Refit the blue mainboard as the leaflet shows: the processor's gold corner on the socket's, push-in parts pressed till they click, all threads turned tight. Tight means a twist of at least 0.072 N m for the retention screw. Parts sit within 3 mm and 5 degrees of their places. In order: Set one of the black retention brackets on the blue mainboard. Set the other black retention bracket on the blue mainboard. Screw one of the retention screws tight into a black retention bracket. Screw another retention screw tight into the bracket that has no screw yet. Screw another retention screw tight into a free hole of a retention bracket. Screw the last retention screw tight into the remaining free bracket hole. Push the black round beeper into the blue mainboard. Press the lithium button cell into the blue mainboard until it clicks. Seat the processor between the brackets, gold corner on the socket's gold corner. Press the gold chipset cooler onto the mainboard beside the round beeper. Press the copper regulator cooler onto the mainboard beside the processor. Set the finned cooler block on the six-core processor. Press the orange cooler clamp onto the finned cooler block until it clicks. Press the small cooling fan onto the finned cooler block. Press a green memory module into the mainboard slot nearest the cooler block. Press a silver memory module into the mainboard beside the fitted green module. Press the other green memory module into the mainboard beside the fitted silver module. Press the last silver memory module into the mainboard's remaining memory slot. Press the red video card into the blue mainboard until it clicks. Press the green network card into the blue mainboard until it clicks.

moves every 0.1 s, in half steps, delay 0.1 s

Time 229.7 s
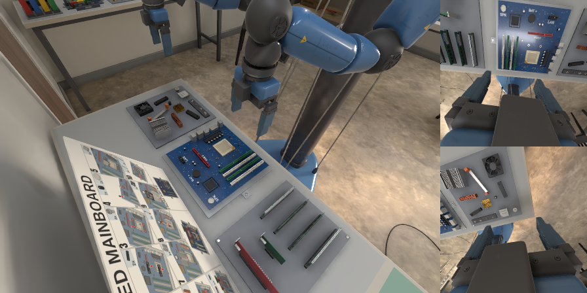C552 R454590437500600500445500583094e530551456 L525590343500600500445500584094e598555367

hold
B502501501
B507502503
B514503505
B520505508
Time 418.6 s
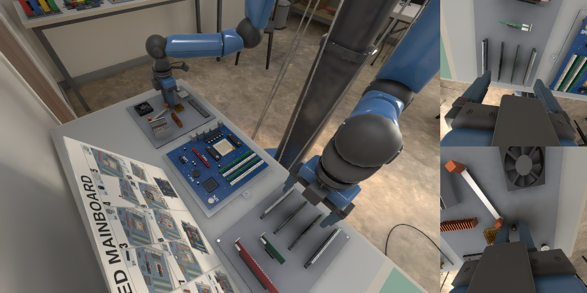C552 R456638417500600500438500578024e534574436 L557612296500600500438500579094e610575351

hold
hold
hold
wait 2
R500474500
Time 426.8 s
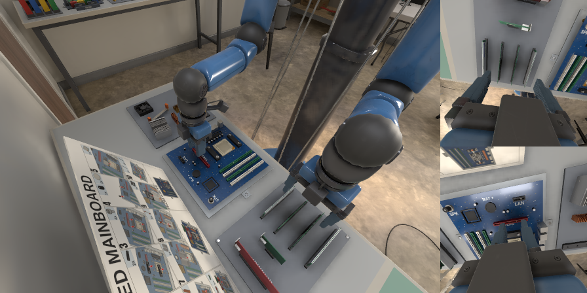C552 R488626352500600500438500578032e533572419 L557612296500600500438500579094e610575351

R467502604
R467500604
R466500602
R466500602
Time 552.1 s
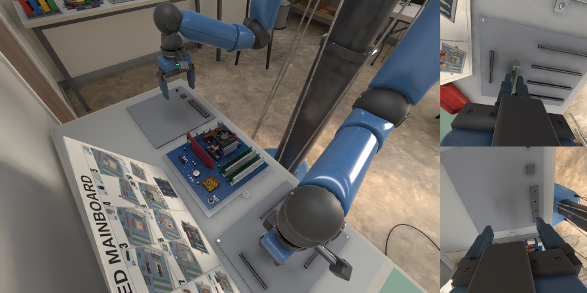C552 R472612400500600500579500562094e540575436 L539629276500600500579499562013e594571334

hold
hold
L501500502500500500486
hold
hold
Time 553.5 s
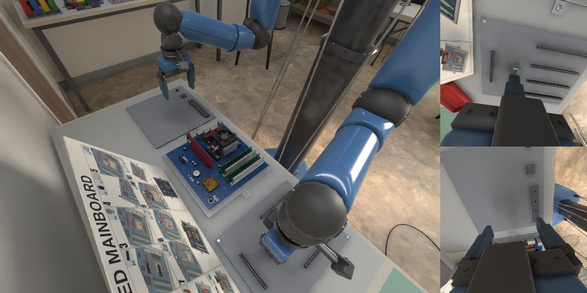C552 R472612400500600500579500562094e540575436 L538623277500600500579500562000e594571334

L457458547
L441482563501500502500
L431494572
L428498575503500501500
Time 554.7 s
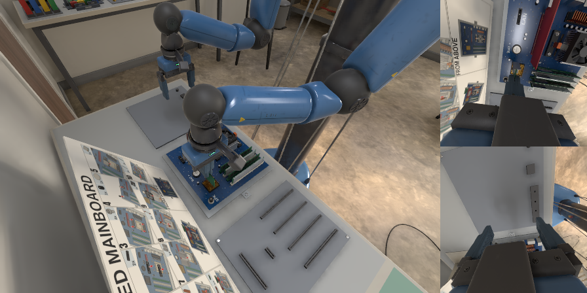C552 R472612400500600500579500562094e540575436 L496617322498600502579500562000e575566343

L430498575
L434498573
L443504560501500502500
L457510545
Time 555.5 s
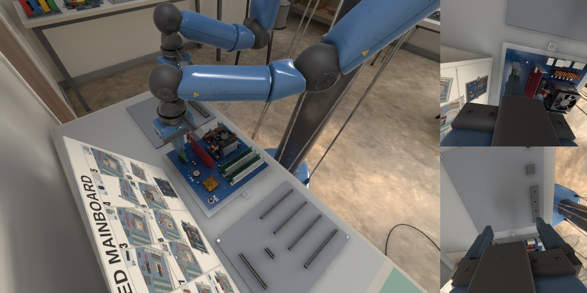C552 R472612400500600500579500562094e540575436 L477622343497600503579500562000e558557349

hold
hold
hold
L502500499
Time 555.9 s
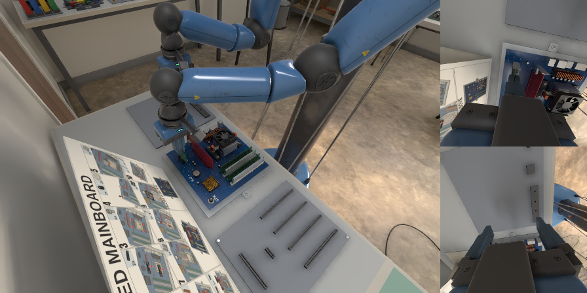C552 R472612400500600500579500562094e540575436 L477623343497600503579500562000e558557349

hold
hold
hold
L500506500501500502500
L500510500503500501500
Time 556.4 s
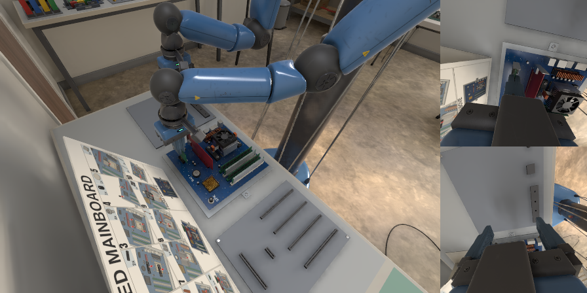C552 R472612400500600500579500562094e540575436 L477623343497600503579500562000e559557349

L502512499
L500510500
L500510500
L502512499
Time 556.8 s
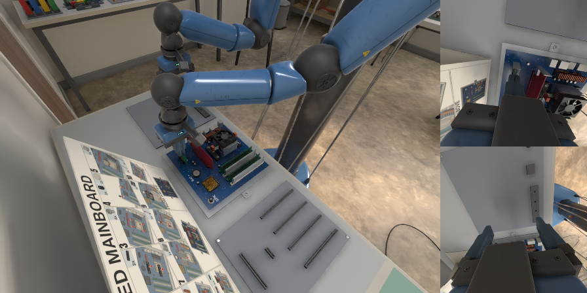C552 R472612400500600500579500562094e540575436 L477625343497600505579500562000e558557349

L502512499
L504516498
L504524500
L506532499
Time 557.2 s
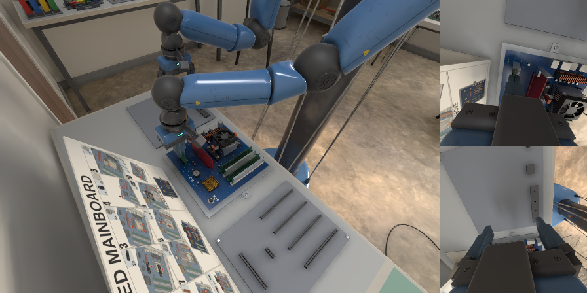C552 R472611400500600500579501562094e540575436 L477627343496600504579500562000e558556348

L506538499
L508540499
L508542499
hold
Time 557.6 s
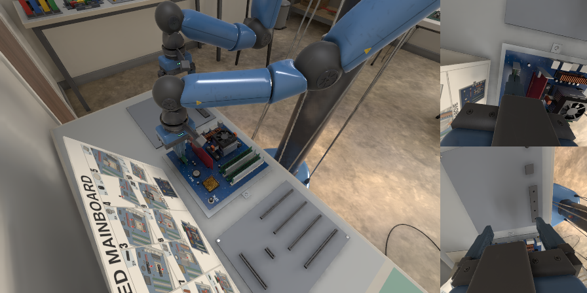C552 R472611401499600499579501562094e540575436 L477627343496600504579501562000e557556348

hold
L506526499
L504514498
L504504498
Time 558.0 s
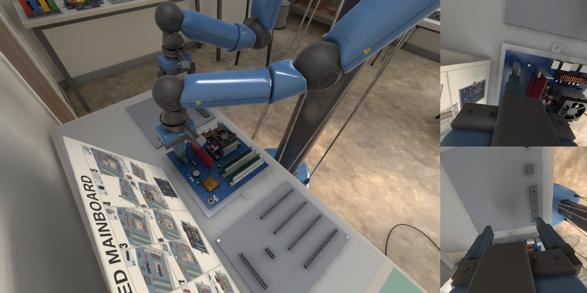C552 R472612401500600500579501562094e540575436 L477627343496600504579500562000e557556348

L502496499
hold
L502494499
hold
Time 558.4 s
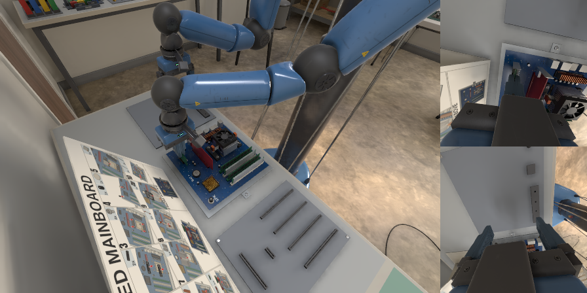C552 R471612400500600500579500562094e540575436 L477627343496600505579500562000e558557349

hold
L502498499
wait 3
L500500500
hold
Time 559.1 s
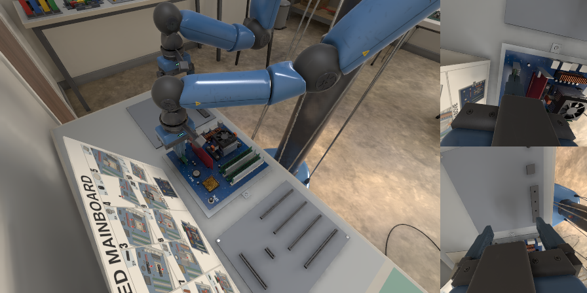C552 R471612400500600500579500562094e540575436 L477627343496600505579500562000e558556349

hold
hold
L502500499500500500510
hold
hold
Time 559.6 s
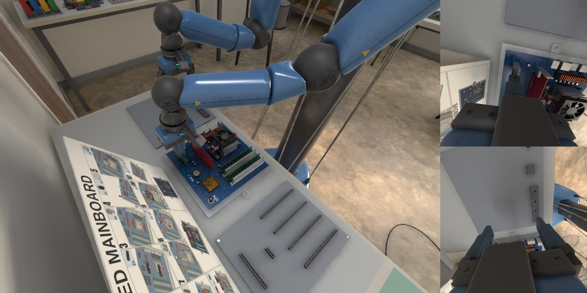C552 R472612400500600500579500562094e540575436 L477627343496600505579500562000e558557349

hold
hold
hold
L500494500
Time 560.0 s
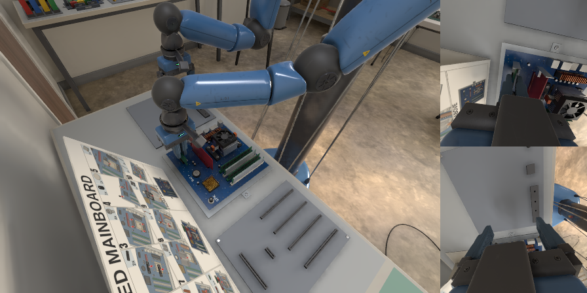C552 R472612400500600500579500562094e540575436 L477627343496600505579500562010e558557348

L500474500
L504454498
L510446489
L521450478499500498540
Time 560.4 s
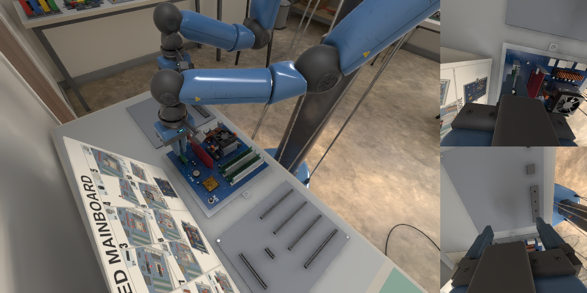C552 R471612400500600500579500562094e540575436 L477621343496600505579500562010e559557348

L539464459499500498540
L553478442497500499540
L563486431497500497540
L566488427498500496540
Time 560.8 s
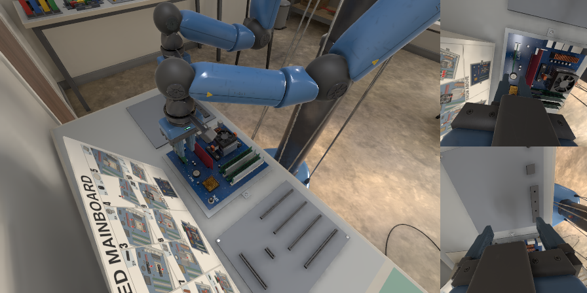C552 R471612400500600500579500562094e540575436 L487613332497600503579501562036e568563345

L566488427498500496540
L567488429497500497536
L563488431
L558488437497500499500
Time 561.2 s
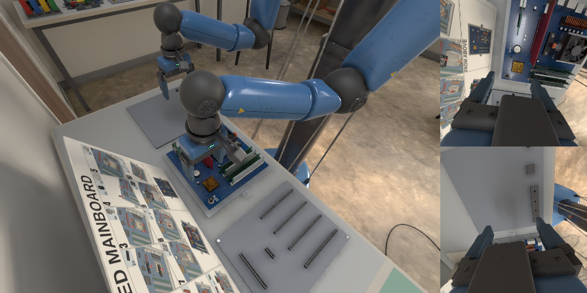C552 R472612400500600500579500562094e540575436 L501610316498600502579500562093e577567341

L545490449
L534494463498500496500
L522496475
L513498485
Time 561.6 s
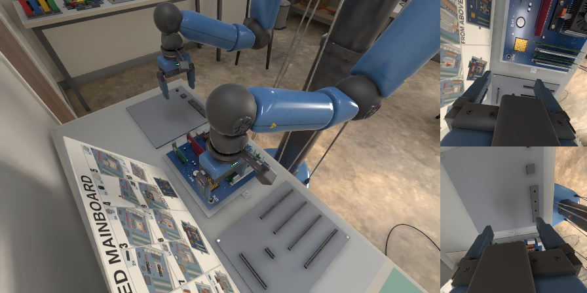C552 R472611400500600500579500562094e540575436 L511608306500600501579500562094e581568339

L506498493
hold
hold
hold
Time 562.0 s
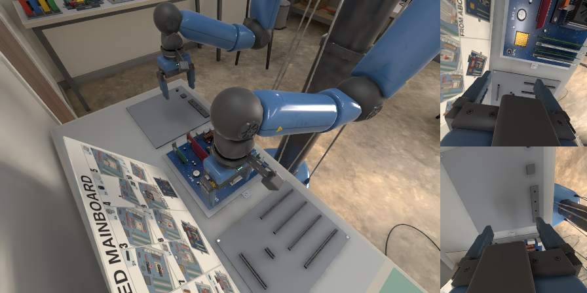C552 R472612400500600500579500562094e540575436 L512608304500600501579500562094e581568339

hold
hold
hold
hold
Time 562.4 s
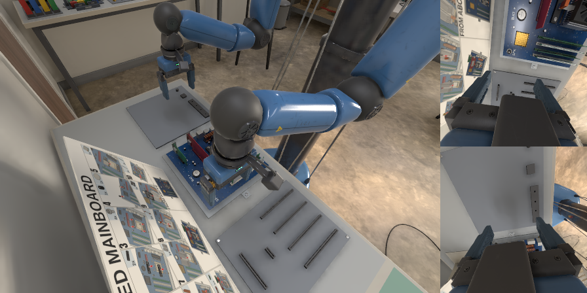C552 R472612400500600500579500562094e540575436 L512608304500600500579500562094e581568339

hold
hold
hold
hold
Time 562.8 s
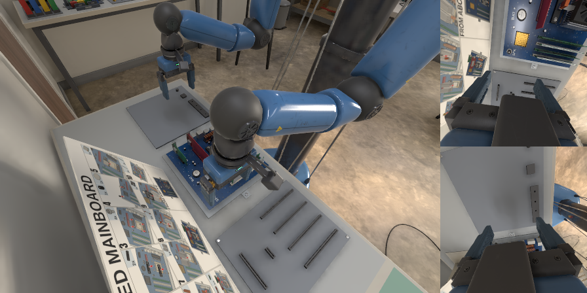C552 R472612400500600500579500562094e540575436 L512608305500600500579500562094e581568339

done
